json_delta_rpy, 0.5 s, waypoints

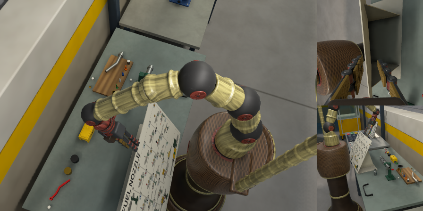R 477 145 393, -51 0 -86, 86 -2 -51, 36. Base. Camera 374 526 1556, 2 -46 -89, -97 -23 9

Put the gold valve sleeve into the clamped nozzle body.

{"arm": {"position": {"x": 88.0, "y": -139.8, "z": -79.8}, "rotation": {"roll": -4.6, "pitch": -9.4, "yaw": -23.2}}, "base": {"forward": 0.0, "left": 0.3, "turn_left": 0.0}}
